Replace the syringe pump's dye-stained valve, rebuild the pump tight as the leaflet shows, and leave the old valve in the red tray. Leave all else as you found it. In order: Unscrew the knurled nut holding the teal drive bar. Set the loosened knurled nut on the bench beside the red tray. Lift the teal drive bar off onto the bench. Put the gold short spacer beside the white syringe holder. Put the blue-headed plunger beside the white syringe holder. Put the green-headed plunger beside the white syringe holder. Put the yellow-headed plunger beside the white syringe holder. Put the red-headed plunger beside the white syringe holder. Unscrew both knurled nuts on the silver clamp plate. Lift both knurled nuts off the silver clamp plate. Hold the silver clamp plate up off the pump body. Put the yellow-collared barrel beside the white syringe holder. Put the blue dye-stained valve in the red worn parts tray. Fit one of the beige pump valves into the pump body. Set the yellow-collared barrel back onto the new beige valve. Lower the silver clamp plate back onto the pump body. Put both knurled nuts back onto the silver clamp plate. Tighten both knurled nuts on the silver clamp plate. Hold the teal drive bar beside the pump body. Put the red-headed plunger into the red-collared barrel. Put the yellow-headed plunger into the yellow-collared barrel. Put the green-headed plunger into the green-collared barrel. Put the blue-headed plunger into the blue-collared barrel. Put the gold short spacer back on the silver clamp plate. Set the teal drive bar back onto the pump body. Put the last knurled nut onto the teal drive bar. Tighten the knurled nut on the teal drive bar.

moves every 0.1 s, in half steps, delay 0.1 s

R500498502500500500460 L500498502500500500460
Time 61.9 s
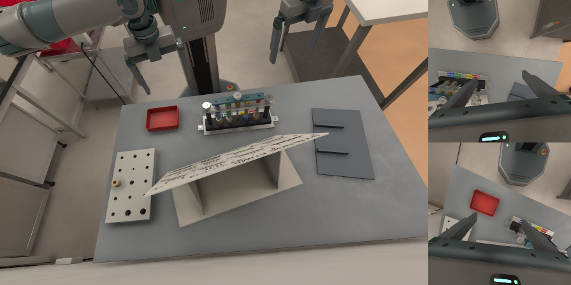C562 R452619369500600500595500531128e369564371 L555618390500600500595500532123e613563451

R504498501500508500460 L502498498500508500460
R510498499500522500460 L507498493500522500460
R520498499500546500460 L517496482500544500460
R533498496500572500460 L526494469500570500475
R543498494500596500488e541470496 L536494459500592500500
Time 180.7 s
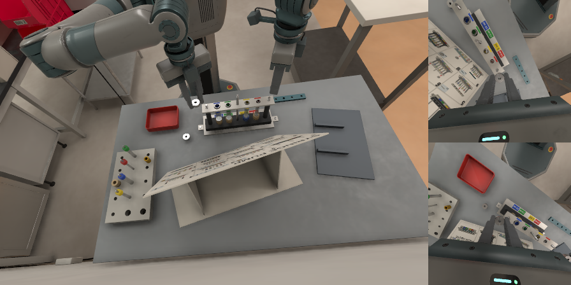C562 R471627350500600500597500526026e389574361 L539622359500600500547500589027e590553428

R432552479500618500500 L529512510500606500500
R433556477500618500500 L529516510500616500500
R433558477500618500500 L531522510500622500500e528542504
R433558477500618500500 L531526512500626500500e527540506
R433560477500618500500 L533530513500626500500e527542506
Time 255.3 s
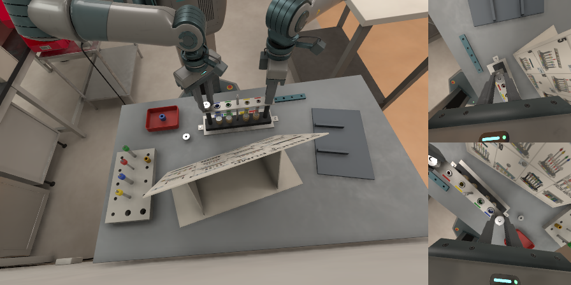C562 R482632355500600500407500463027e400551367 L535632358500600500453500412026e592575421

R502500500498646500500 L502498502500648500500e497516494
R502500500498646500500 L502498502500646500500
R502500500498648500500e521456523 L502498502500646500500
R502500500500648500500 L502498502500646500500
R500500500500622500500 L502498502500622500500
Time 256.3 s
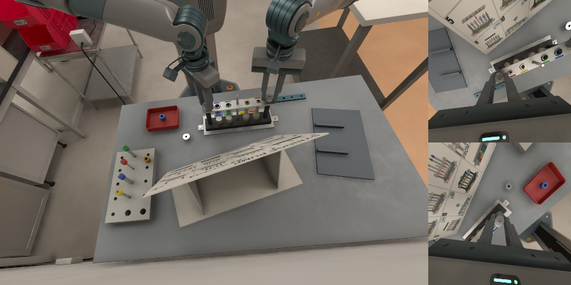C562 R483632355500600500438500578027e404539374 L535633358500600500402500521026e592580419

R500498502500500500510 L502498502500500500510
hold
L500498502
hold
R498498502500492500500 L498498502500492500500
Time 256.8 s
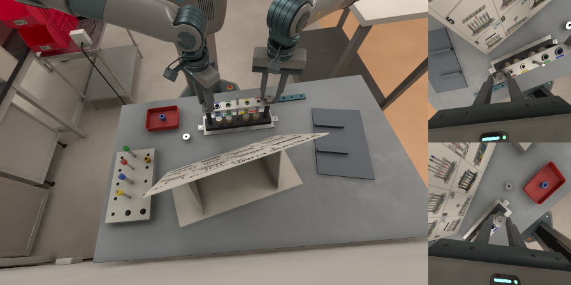C562 R483632355500600500438500578037e404539374 L535633358500600500402500521036e592580419

R500498502498454500500 L498498502500452500500e498494500
R500500502498410500500 L500498502500408500500
R500500502500376500500 L500498502500374500500
R498498502500360500500e489546474 L500498502500360500500e498484502
R498498500500356500500 L500498502500356500500
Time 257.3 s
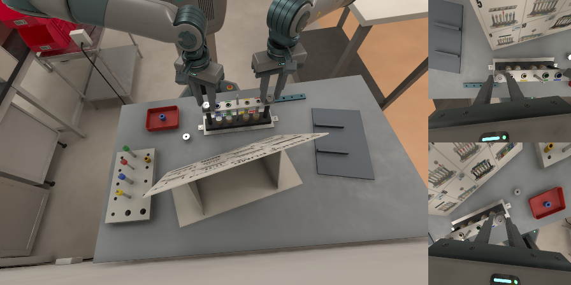C562 R483632355500600500402500519037e401544371 L535633358500600500412500452036e592578420

R498498502500354500500 L500498502500354498500
R500498502498354500500 L499498504500354498500e496482501
R500500502500354500500 L498498502500354500500
R500498502500354500500e497542481 L498498502500354500500
R500498502500354500500 L500498502500354500500e496482501
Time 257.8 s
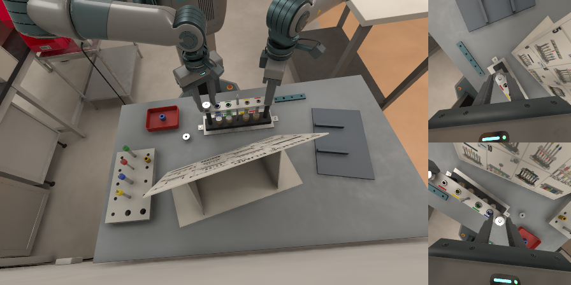C562 R483632355500600500426500432037e399553366 L535633358500600500487500401036e592574421

R500498502500354500500 L500498502500354500500
R500498502500354500500 L500496502500354500500
R498500502500354500500e498538486 L500498502500354500500e494478501
R500500502500354500500 L500498502500354500500
R500498502500354500500 L500498502500354500500
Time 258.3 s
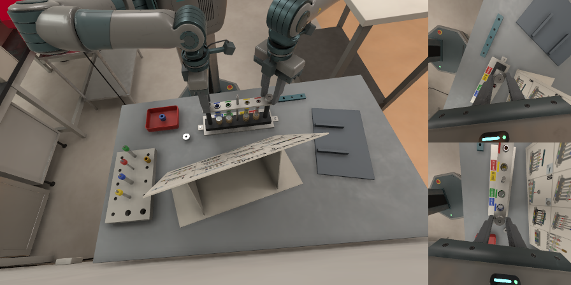C562 R483632355500600500521500402037e398560363 L535633358500600500579500438036e592569422

R499498504500354500500 L497498504500354500500e492480501
R500498502500354500500e501532490 L500498502500354500500
R500500502500354500500 L500498502500354500500
R500498502500354500500 L500498502500352500500e490474503
R500498502500354500500 L500498502500352500500
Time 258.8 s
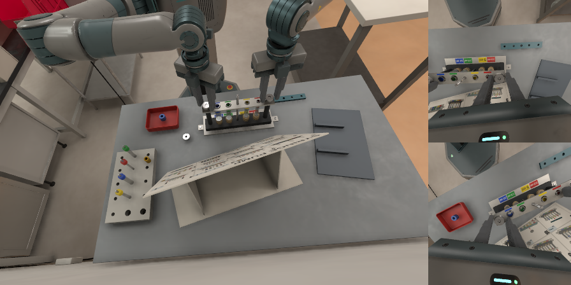C562 R483632355500600500598500479037e398567361 L535633358500600500588500547036e591564423

R498498502500354500500e505528491 L500498502500354500500e488470502
R500498502500354500500 L500498502500354500500
R500498502500352500500 L500496502500354500500e487470504
R500500502500360500500 L499498504500360500500
R500498502500400500500 L500498502500400500500
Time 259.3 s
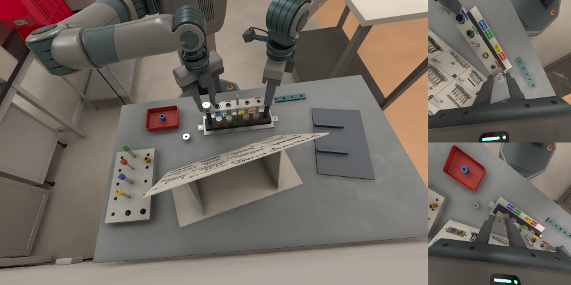C562 R483632355500600500569500572037e398573360 L535633358500600501506499600036e588558424

R500498502500444500500 L500498502500444500500
hold
R500498502498494500463 L500498502500494500464
hold
hold
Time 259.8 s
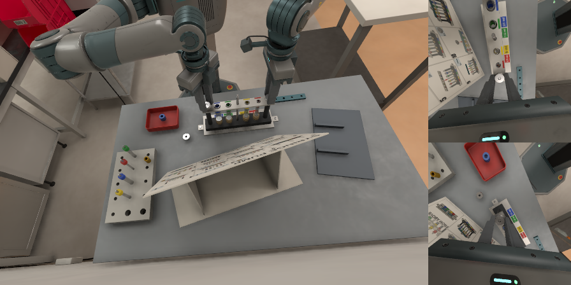C562 R483632355500600500557500582026e398574359 L535632358500600500491500600027e588556424

hold
R499498504500508500500 L499498504500508500500
R499498504500546500500e504488503 L499498504500546500500
R499498504500590500500 L499498504500592500500e505522493
R499498504500624500500 L499498504500626500500
R499498504500640500500 L499498504500640502500e507530491
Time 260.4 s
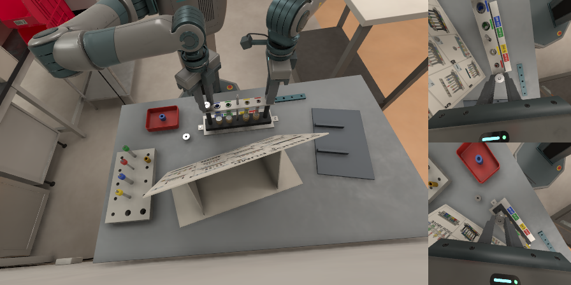C562 R483632354500600500584500554026e398571360 L535632358500600500530500595027e589559424

R499498504500644500500 L499498504500644502500
R499498504500646500500e505474507 L499498504500646502500
R501498504500646500500 L499498504500646500500
R501498504500648500500 L499498504500648500500
R501498504500648500500e507474507 L499498504500648500500e505532491
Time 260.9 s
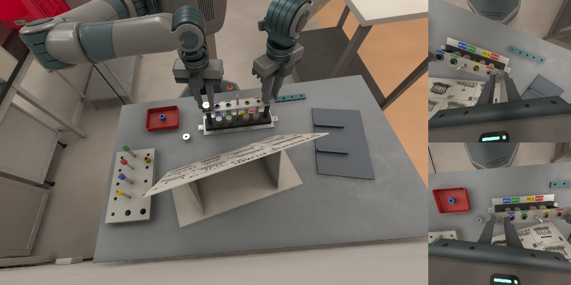C562 R482632354500600500594500465026e398566362 L535633358500600500594500533027e591565423

R501498504500646500500 L499498504500648500500
R501498504500646500500 L501498504500646500500e503526492
R502498502500646500500e507468511 L501498504500646500500
R502498502500646500500 L501498504500648500500
R502498502500646500500 L501498504500648500500e501526492
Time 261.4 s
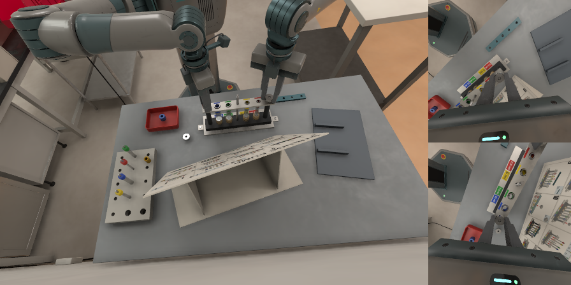C562 R482633355500600500506500400026e398559364 L535633358500600500569500427027e592570421

R502498502500646500500 L501498504502648500500
R502498502500646500500 L501498504500646500500
R502498502500648500500e510466514 L501498504500646500500e499522494
R502498502500648498500 L503498505500646500500
R502498502500648500500 L504498503500646500500
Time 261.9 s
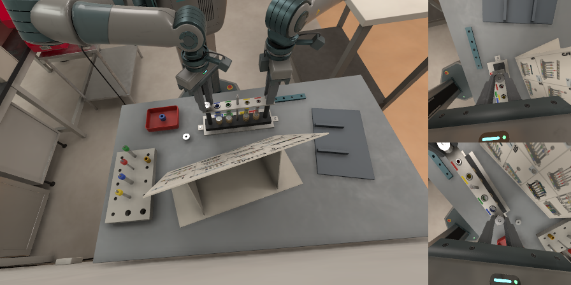C562 R482633355500600500417500445026e399552367 L535633358500600500472500404027e592575421

R502498500500646500500e514462518 L504498503500646500500e499520494
R502498500500646500500 L502498502500646500500
R502498500498646500500 L502498502500646500500
R502498500498646500500 L502498502500648500500e497516494
R500498500498638500500 L502498502500640500500
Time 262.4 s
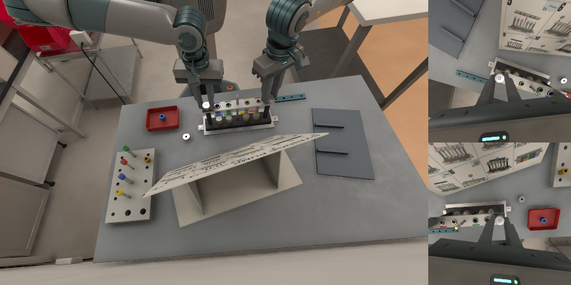C562 R483633355500600501410500544026e402544371 L535633358500600500403500476027e592579420

R500498500498600500500 L502498502500600500500
R500498502498556500500 L502498502500556500500
hold
hold
hold
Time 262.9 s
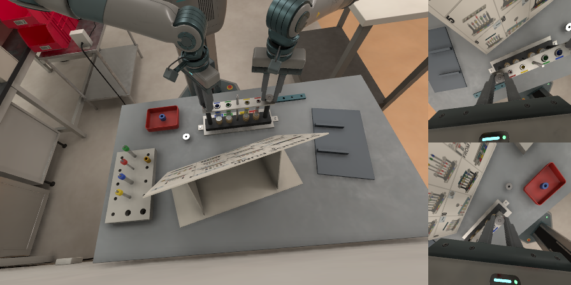C562 R483633355500600500438500578026e403540373 L535633358500600500402500521027e592580419

R500498502500500500500
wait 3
R500498502500500500510 L500498502500498500510
L500498502500498500509
hold
L500498502
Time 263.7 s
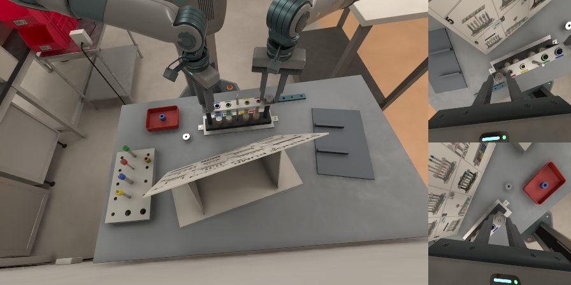C562 R483633355500600500438500578036e403540373 L535633358500600500402500521036e592580419

R500498502500476500500 L500498502500474500500
R500498502500430500500e498522486 L500498502500430500500
R500498502500390500500 L500498502500390500500
R500500502500366500500 L498498502500366498500e498486502
R498500502500358500500 L498500502500358498500
